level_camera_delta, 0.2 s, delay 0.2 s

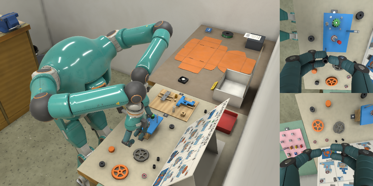R -13 730 606, 0 100 1, 61 0 79, 18, tips 0 -18 129, 12 17 130, -12 17 130. L 4 819 817, 0 100 0, 85 0 -52, 3, tips 0 12 129, 12 -8 130, -12 -10 130. Base. Camera 1783, 0 64 77, 100 -1 0

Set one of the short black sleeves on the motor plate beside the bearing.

Rt500500500i500500500m500500500 L500527500500500500497t500499499i500501500m500502500 B500500500
